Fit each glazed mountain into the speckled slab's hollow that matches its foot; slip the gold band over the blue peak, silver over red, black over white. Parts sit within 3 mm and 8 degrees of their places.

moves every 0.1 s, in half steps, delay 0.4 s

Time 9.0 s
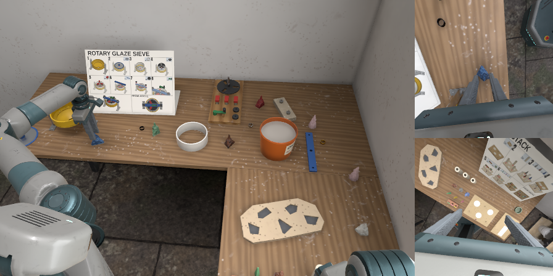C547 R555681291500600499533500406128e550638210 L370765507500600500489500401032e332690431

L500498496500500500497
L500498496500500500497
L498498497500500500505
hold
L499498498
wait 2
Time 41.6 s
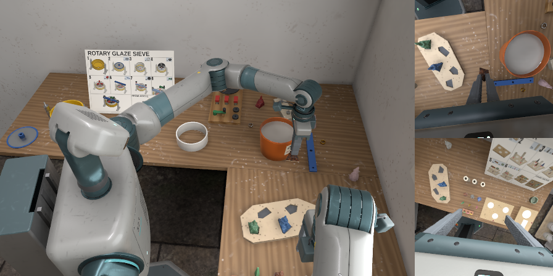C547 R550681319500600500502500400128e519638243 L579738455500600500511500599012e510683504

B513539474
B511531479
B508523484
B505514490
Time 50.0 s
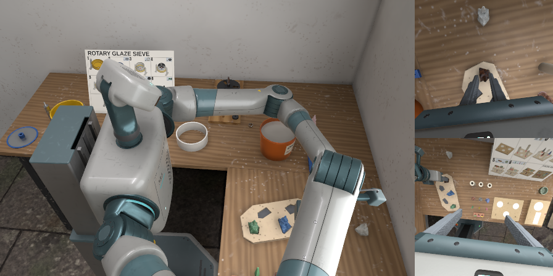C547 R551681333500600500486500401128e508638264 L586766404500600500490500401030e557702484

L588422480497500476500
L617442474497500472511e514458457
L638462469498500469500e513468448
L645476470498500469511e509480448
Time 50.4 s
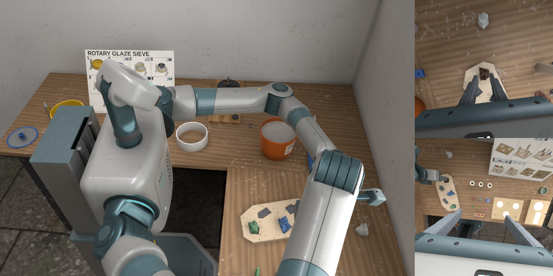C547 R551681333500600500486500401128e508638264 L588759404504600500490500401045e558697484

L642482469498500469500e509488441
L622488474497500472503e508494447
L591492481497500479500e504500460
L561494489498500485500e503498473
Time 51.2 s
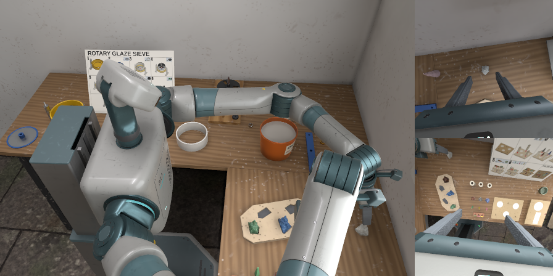C547 R551681333500600500486500401128e508638264 L625748395531595497490500400070e561690470

hold
hold
hold
L497510502500500500496
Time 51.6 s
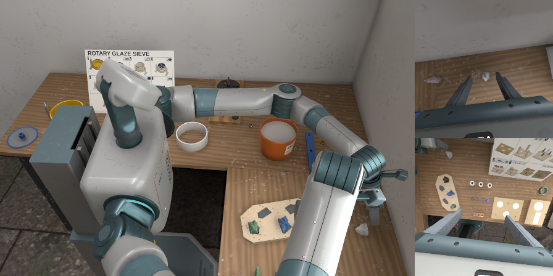C547 R551681333500600500486500401128e508638264 L628748394534594497490500400070e561690469

L494526501500500500482
L489554502
L488576500500500500486
L493586500
L499582498499500498494
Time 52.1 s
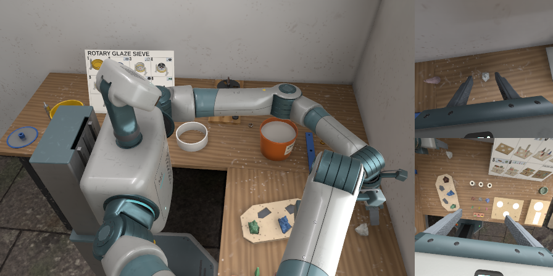C547 R551681333500600500486500401128e508638264 L628750394534594497490500400052e561691469

L504566500
L507548500
L505528501500500500500
hold
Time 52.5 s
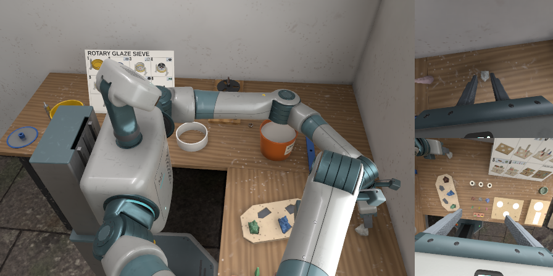C547 R551681333500600500486500401128e508638264 L627762394534594497490500400032e560698469

hold
hold
hold
L497498502500500500477
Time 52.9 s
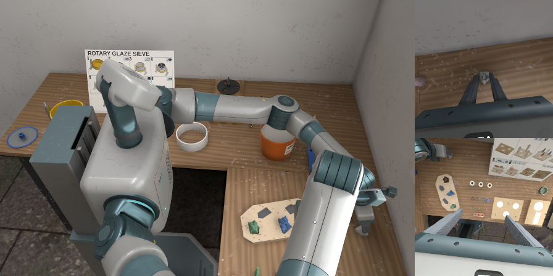C547 R551681333500600500486500401128e508638264 L629769394534594497490500400032e560702468

hold
hold
hold
hold
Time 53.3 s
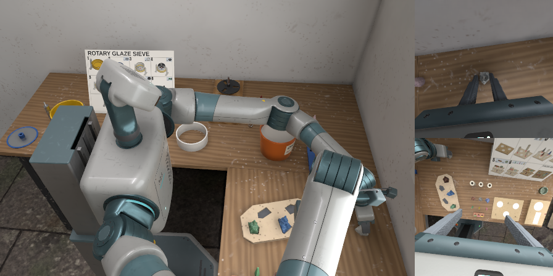C547 R551681333500600500486500401128e508638264 L629769394534594497490500400015e560702468

L498498501500500500497
L498498501500500500497
L498498501500500500497
L498498501499500498497
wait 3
L499484503500506500500
L498464501500514500500e502478508
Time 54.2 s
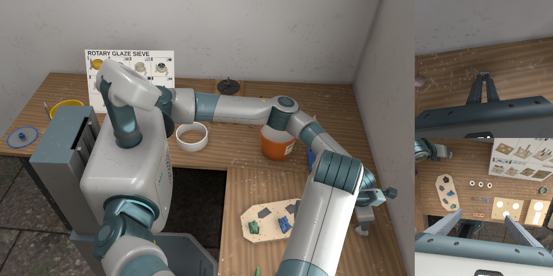C547 R551681333500600500486500401128e508638264 L629769394534594497490500400012e560702468

L497428502500526500500e506456515
L492396502500542500500
L482376513498562501500
L469374526498578501500
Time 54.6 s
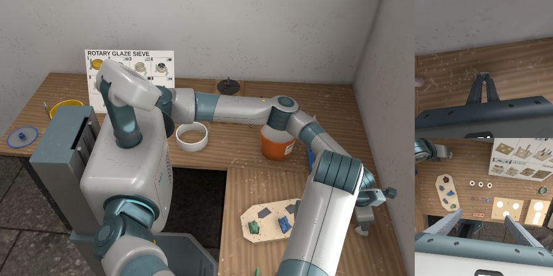C547 R551681333500600500486500401128e508638264 L629768394534594496489500401012e560701469

L453396546498590501500
L439424562500594500500
L426454574500596500500e470490613
L414472579498598501500
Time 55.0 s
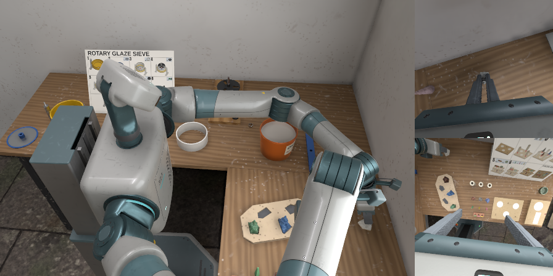C547 R551681332500600500486500401128e508638264 L627753394532594488465500406012e560692477

L407480574498598501500
L399482565498598501500
L391478551500598500500
L385474538501598502500
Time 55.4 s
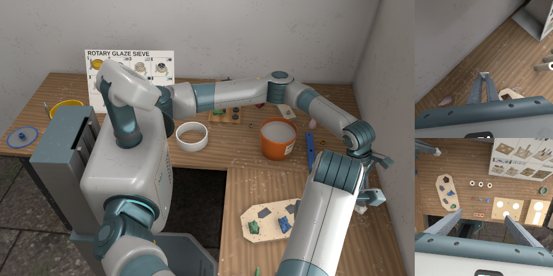C547 R551681333500600500486500401128e508638264 L618741404522594474424500435012e556689494

L379468523501598502500e487492529
L377468513499598503500
L378480505499598503500
L383504502499598503500
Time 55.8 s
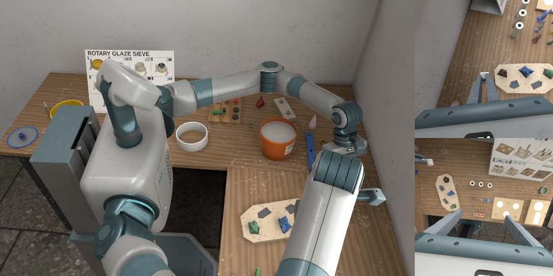C547 R551681333500600500486500401128e508638264 L602738414506594466401501484012e551690507

L399554502501592502500
L418602502501584502500
L445630502501566502500e501572478
L469634502498548501500e498572480
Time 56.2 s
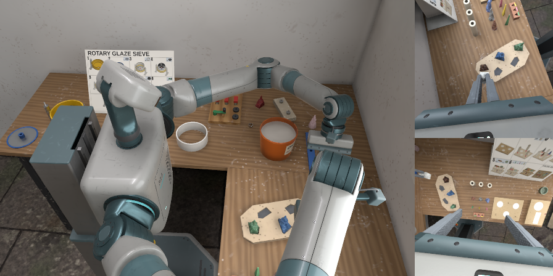C547 R551681333500600500486500401128e508639264 L584734416488594468407500536012e550690509

L486608504500530500500e496556486
L492580502500518500500e497542488
L497544502500510500500
hold
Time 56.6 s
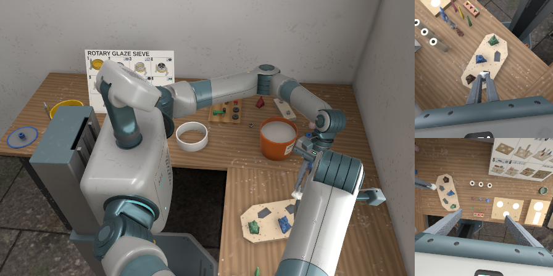C547 R551681333500600500486500401128e508638264 L572749416475594476431500572012e550700506

L498506501
hold
hold
hold
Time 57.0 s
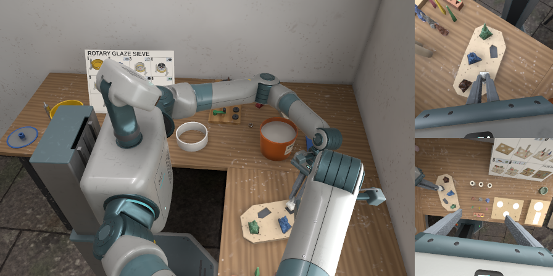C547 R551681333500600500486500401128e508638264 L571762416472594479439500579012e549705505

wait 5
L497500499
L497502499499500498500
L496506498
L499508498
L499510498
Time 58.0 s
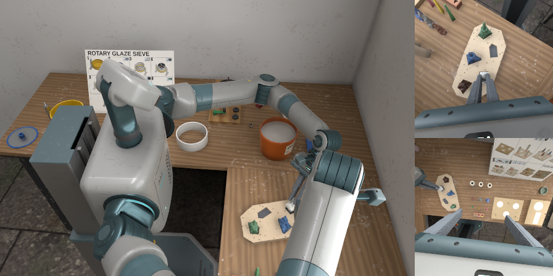C547 R551681333500600500486500401128e508638264 L571762416472594479440500580012e549705505

L499510498
L497510499
L498510501
L498510501
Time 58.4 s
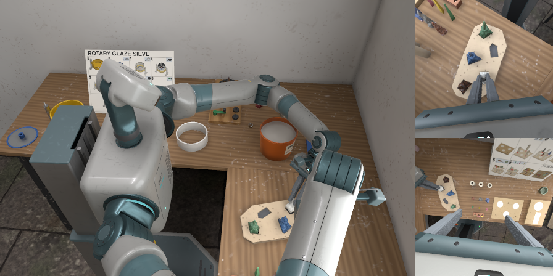C547 R551681333500600500486500401128e508638264 L571764416473594479440500580012e549706505

L498508501
L498506501
hold
hold
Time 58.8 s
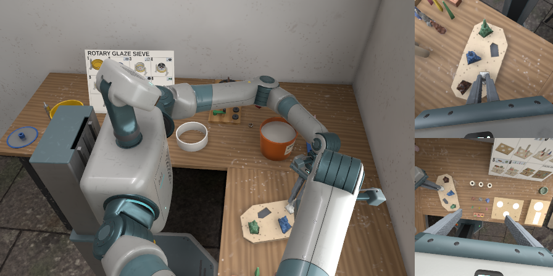C547 R551681333500600500486500401128e508638264 L571766415473594479440500580012e549707505

L497502502502500499518
hold
hold
hold
L498490501
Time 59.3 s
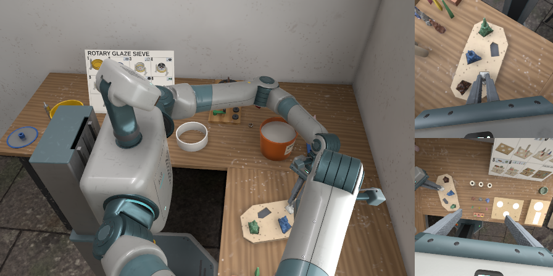C547 R550681333500600500486500401128e508638264 L571766415473594479440500580013e549708504

L498478501499500498500
L500452507501500497500
L497420518
L494396548504500495504
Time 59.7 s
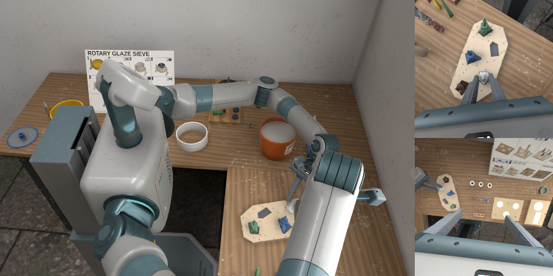C547 R551681333500600500486500401128e508638264 L571767415473594480440500580030e549707504

L487390587505500492500e478430564
L484398626507500491508
L480412654507500491500
L479426668507500491504
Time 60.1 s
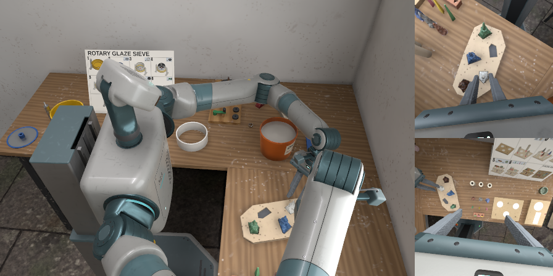C547 R551681333500600500486500401128e508638264 L570757418474595480440500580030e549702507

L478434674508500493500
L477442677508500493504
L476452679508500493500e395466609
L476464682509500492504
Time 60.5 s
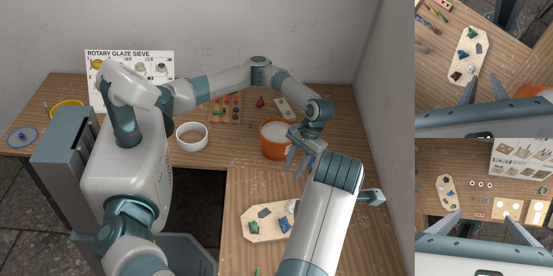C547 R550681333500600500486500401128e508638264 L568742440480596483439501579042e540692524

L475474685509500492500
L475486685508502490504
L476498686508500490500
L476510686508500490505
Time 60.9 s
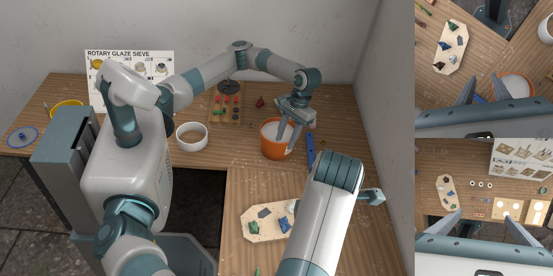C547 R551681333500600500486500401128e508639264 L565734468484598487439501579050e524687542

L477518684509500492500
L477528684509500492503e384492551
L477536681511500491500
L476542679510500489504
